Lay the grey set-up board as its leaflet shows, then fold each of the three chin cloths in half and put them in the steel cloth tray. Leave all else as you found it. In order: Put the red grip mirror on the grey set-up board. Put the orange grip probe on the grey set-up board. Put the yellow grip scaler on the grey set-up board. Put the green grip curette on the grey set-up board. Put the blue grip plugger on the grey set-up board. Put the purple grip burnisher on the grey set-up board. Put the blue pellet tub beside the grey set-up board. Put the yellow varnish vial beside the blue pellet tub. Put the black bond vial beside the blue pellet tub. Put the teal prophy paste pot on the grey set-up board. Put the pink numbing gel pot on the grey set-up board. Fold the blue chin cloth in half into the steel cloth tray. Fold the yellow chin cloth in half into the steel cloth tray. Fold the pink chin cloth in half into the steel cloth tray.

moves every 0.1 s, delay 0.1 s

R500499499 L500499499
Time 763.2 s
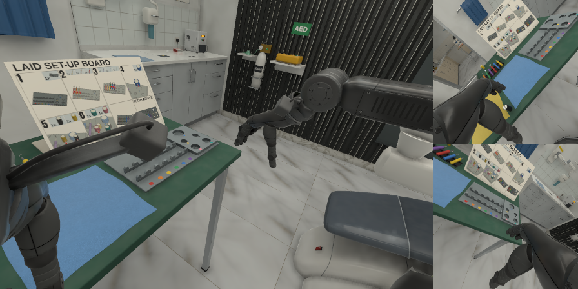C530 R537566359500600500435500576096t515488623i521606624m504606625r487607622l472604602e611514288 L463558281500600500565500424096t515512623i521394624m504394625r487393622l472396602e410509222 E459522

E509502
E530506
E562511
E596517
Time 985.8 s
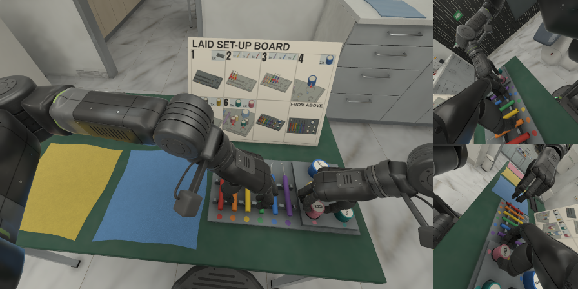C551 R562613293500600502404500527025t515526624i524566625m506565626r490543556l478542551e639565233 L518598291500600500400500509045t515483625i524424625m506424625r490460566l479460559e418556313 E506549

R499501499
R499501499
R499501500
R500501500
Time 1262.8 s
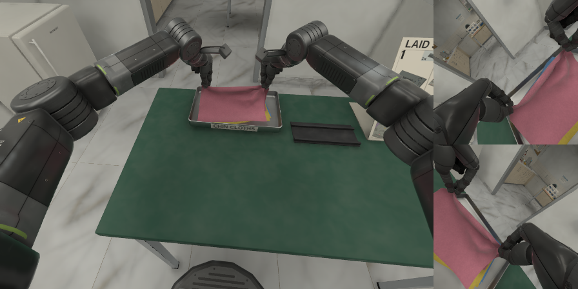C552 R545600395501600505472496596000t516542625i523546624m506550627r490543556l478542551e590558300 L493601398500600503474503403000t517461625i524449626m506454624r490457556l478458551e432559316 E506549

hold
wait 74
R500496497 L500497497
R499494495500501500500 L499494495
R499489491500502500500 L499488492
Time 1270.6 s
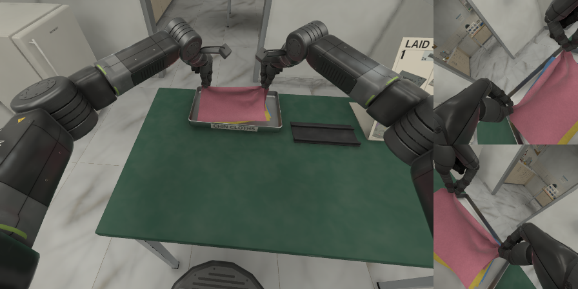C552 R545600395501600505472496596000t516542625i523547624m506550627r490543556l478542551e590558300 L494601398500600503474503403000t517461625i524449626m506454624r490457556l478458551e432559316 E506549

R498485487499502500500 L499484489501501501500
R498482486499502500500 L500481487500502501500
R497482485499503501500 L500481487500502500500
R498483485499503501500 L499481487
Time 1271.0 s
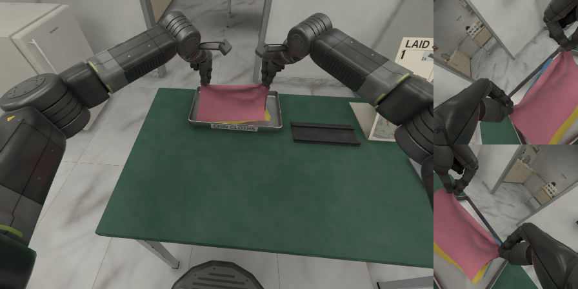C552 R545595391501600504475496597000t516542625i523547624m506550627r490543556l478542551e593556299 L493595394500600503473503404000t517461625i524449626m506454624r490457556l478458551e428557316 E506549

R499483486499503500500 L499482487500501500500
R498482486 L500482487
R498482485e507490497 L499482486
R498483485e507490496 L499482486e493490498
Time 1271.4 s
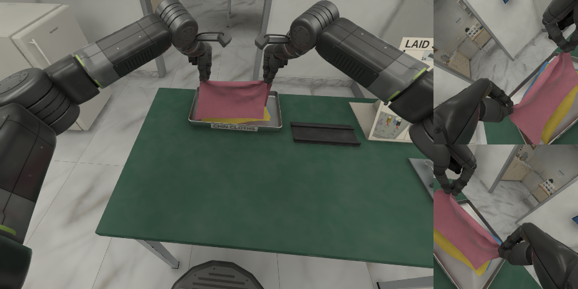C552 R544588385501600503479497598000t516542625i523547624m506550627r490543556l478542551e597553298 L493588389500600504472503404000t517461625i524449626m506454624r490457556l478458551e425554315 E506549

R499483485 L499482485
R499484485 L499484485
R498485485 L499487484
R498487483 L498488483499501500500
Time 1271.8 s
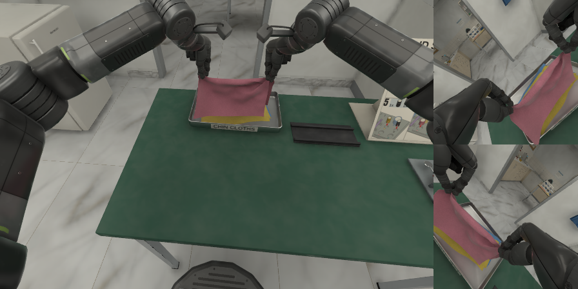C551 R543582379501600503479497598000t516542625i523547624m506550627r490543556l478542551e600550296 L493582384500600504472504404000t517461625i524449626m506454624r490457556l478458551e422551314 E506549

R498490482 L498490482
R498493480 L498493480
R498495479 L498496479
R498497478499500500500 L498497478
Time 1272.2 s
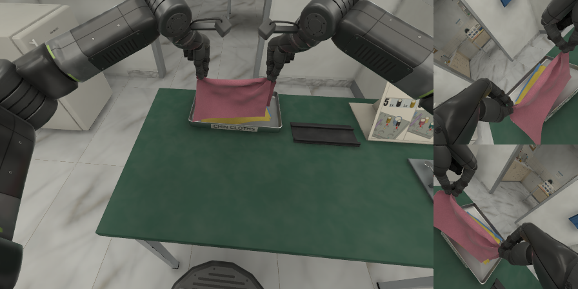C551 R543578372501600503479497598000t516542625i523547624m506550627r490543556l478542551e604548294 L492578377500600503471503404000t517461625i524449626m506454624r490457556l478458551e418549313 E506549

R498498478 L498498478499500500500
R498498478 L498498478e491497496
R498498478 L498498478
R498498478499500500500e508496494 L498498478
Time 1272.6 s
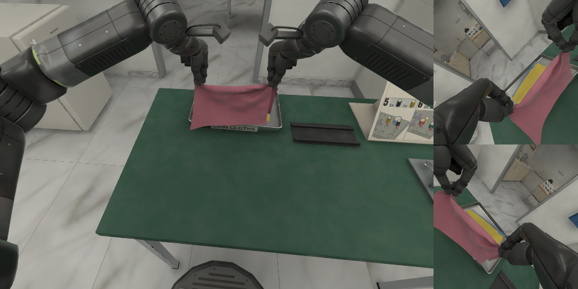C551 R542577364501600503479498598000t516542625i523547624m506550627r490543556l478542551e608548291 L491577368500600502471502404000t517461625i524449626m506454624r490457556l478458551e414549311 E506549

R498498478 L498499478499500500500
R498498478 L497499478
R497498478499500500500 L498498478
R498500478 L498499478
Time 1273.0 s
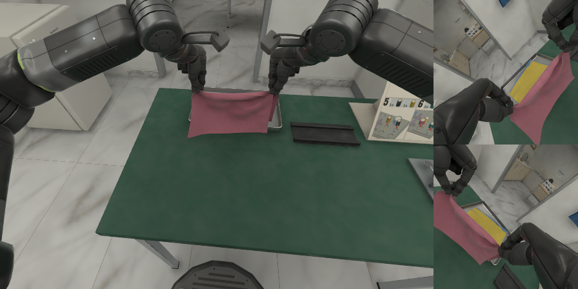C551 R541577355501600502479498598000t516542625i523547624m506550627r490543556l478542551e611547288 L490577359500600502471502404000t517461625i524449626m506454624r490457556l478458551e410549309 E506549

R498500478 L498500478499500500500
R498501478 L498501478
R498501478 L498501478
R498501478 L498501479
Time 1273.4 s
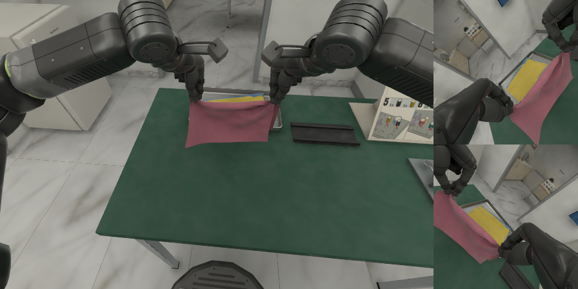C551 R540577346501600501479499598000t516542625i523547624m506550627r490543556l478542551e614548286 L489577350500600501471501404000t517461625i524449626m506454624r490457556l478458551e407550308 E506549

R498501478499500500500 L498502479
R497501478 L498502478e496498497
R497502478 L498502478499500501500e494495497
R498502478 L498501478e497497498
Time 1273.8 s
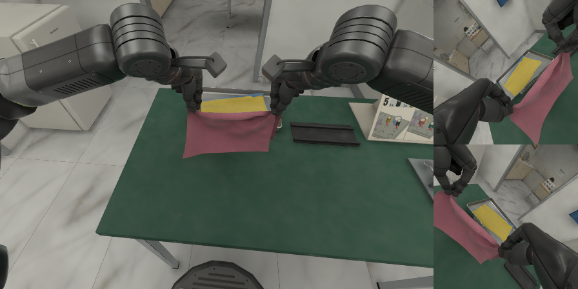C551 R539578337501600501479499598000t516542625i523547624m506550627r490543556l478542551e616548284 L488578342500600501471501404000t517461625i524449626m506454624r490457556l478458551e405550307 E506549

R498502478499500500500 L498501478
R498501478e504497496 L498502478
R498501479e504497496 L498501478
R498501479e505499496 L498501478499500500500
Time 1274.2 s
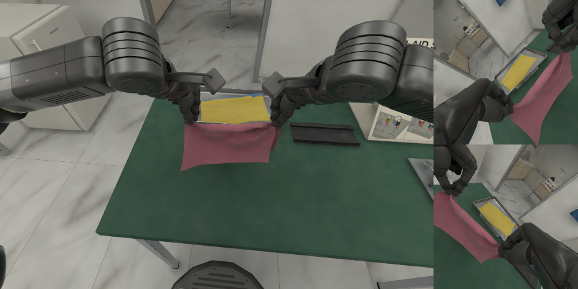C551 R538579328500600500479500598000t516542625i523547624m506550627r490543556l478542551e618548282 L487580333499600501471501404000t517461625i524449626m506455624r490457556l478458551e403549306 E506549

R498502478e503499497 L498502478
R498502478499500500500 L498502478
R498502478 L498502478
R497503478 L498503479
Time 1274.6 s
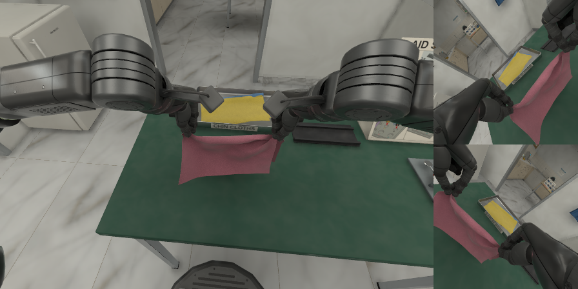C551 R537580320500600500479500598000t516542625i523547624m506550627r490543556l478542551e619547281 L487580324499600500471500404000t517461625i524449626m506455624r490457556l478458551e402549305 E506549

R497504478 L498504479
R498504481 L498504481
R499503485 L498503484
R499502489 L499502489
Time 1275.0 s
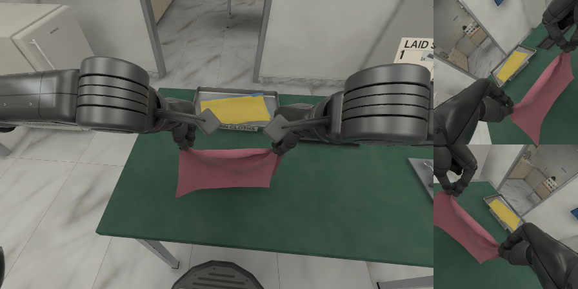C551 R536582311500600500479500598000t516542625i523547624m506550627r490543556l478542551e619548281 L486582316500600500471500404000t517461625i524449626m506455624r490457556l478458551e402550305 E506549

R499501493 L499501493
R499500496
hold
hold
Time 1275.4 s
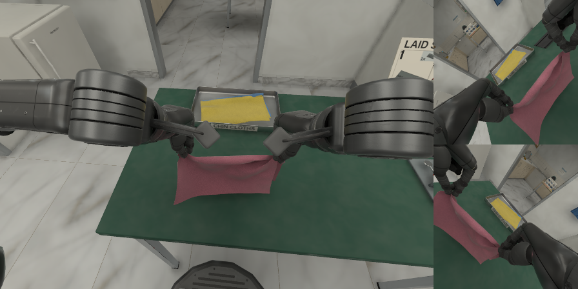C551 R536583308500600499479501598000t516542625i523547624m506550627r490543556l478542551e619548281 L485583313499600500471500404000t517461625i524449626m506455624r490457556l478458551e402550305 E506549

hold
hold
hold
hold
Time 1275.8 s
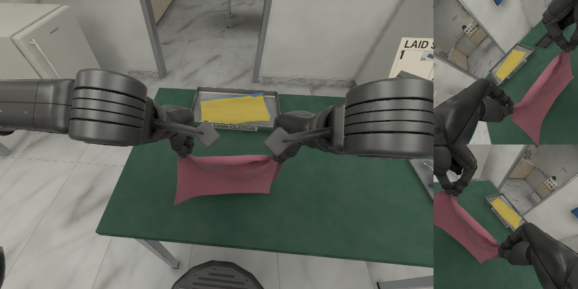C551 R536583308500600499479501598000t516542625i523547624m506550627r490543556l478542551e619548281 L485583313499600500471500404000t517461625i524449626m506455624r490457556l478458551e402550305 E506549

hold
hold
L500500499
R500501500 L500501499
R500503501 L500503500
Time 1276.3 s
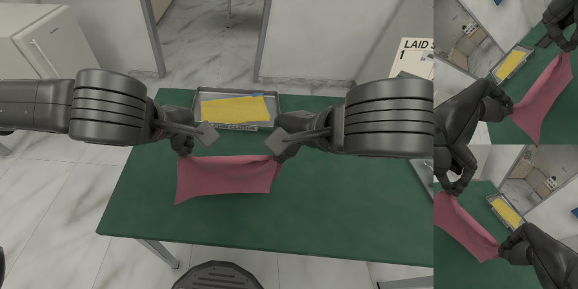C551 R536583308500600499479501598000t516542625i523547624m506550627r490543556l478542551e619548281 L485583313499600500471500404000t517461625i524449626m506455624r490457556l478458551e402550305 E506549

R500507502 L500507502
R501510503 L500510504
R501512505 L501512506
R501511507 L501511507
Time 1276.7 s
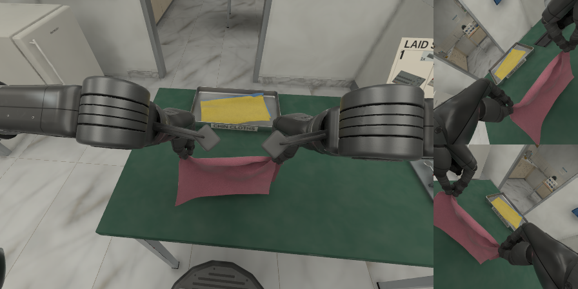C551 R536586309500600499479501598000t516542625i523547624m506550627r490543556l478542551e620550281 L486586314499600500471500404000t517461625i524449626m506455624r490457556l478458551e402552305 E506549

R501512508501500500500 L501512507
R501511508 L500511508501500500500
R501511508501500500500 L500511508
R501510508501500500500 L501510508501500499500
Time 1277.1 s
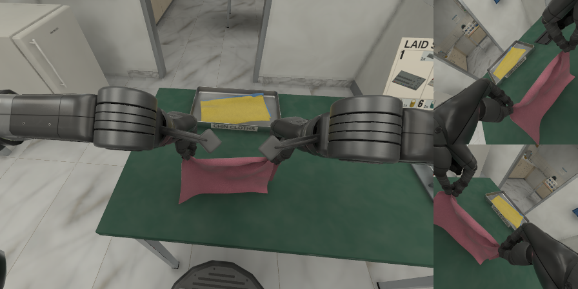C551 R537591313501600500479500598000t516542625i523547624m506550627r490543556l478542551e620553280 L486591317499600500471500404000t517461625i524449626m506455624r490457556l478458551e401556304 E506549

R501510508 L501510509501500499500e499503498
R501510509501500500500 L500510509
R501510509 L500509509501500500500
R501510509501500500500e502503498 L501510509501500500500
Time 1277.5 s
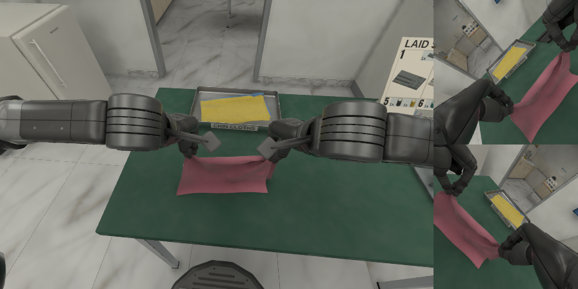C551 R537595317501600501479499598000t516542625i523547624m506550627r490543556l478542551e620556279 L486596321500600501471501404000t517461625i524449626m506455624r490457556l478458551e400557303 E506549

R501510509501500500500 L501509510
R501509509 L501509509501500500500
R500509509501500500500 L501510509
R501509510 L501510509
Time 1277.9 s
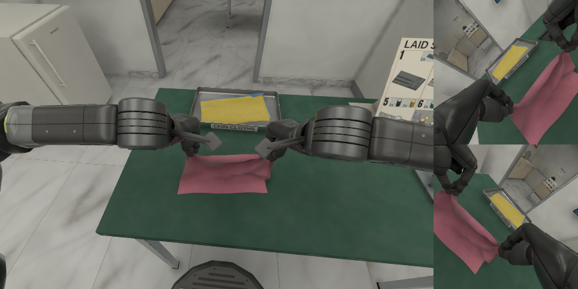C551 R538600321501600502479499598000t516542625i523547624m506550627r490543556l478542551e620558279 L487600326500600502471502404000t517461625i524449626m506455624r490457556l478458551e400560303 E506549

R501510509501500500500 L501510510501500499500
R501510509 L501509510
R501509509501500500500 L501509509501500500500
R501509510 L501509509
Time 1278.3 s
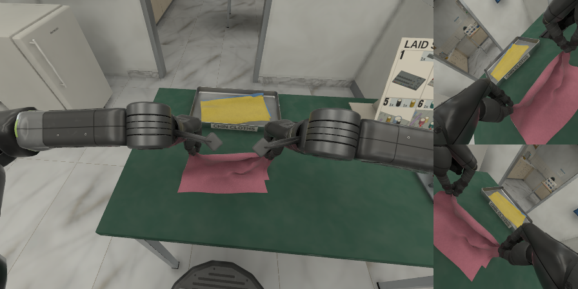C551 R538605325501600502479498598000t516542625i523547624m506550627r490543556l478542551e620561279 L487605330500600503471503404000t517461625i524449626m506455624r490457556l478458551e400563303 E506549

R501509510501500500500 L501509509501500500500
R501509510 L500509509
R500509509501500500500 L500509510
R501509509 L501509509501500500500
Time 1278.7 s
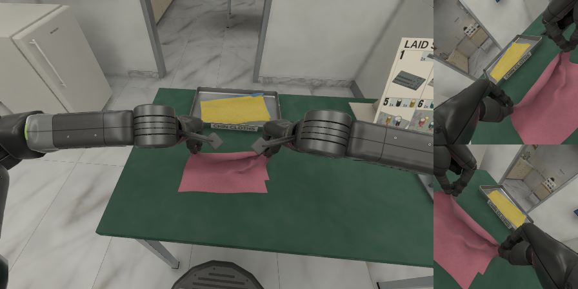C551 R538609330501600503479497598000t516542625i523547624m506550627r490543556l478542551e619563279 L488609334500600504471503404000t517461625i524449626m506455624r490457556l478458551e401565302 E506549

R501509509 L501509509
R501509509501500500500 L501509509
R500509509 L501509510501500499500
R501509510 L501509510
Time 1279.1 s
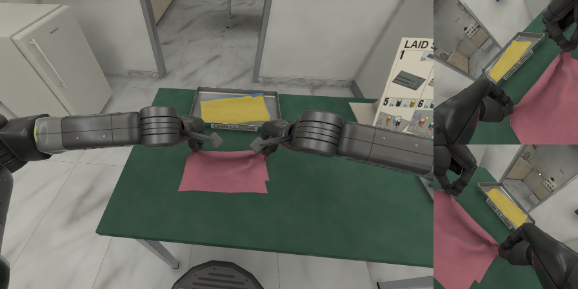C551 R539613334501600504479496598000t516542625i523547624m506550627r490543556l478542551e618565280 L488613339500600504471504404000t517461625i524449626m506455624r490457556l478458551e402567302 E506549

R501509510 L501509509
R501509509 L501509509
R501508508e498500502 L501508508
R501506507 L501506507
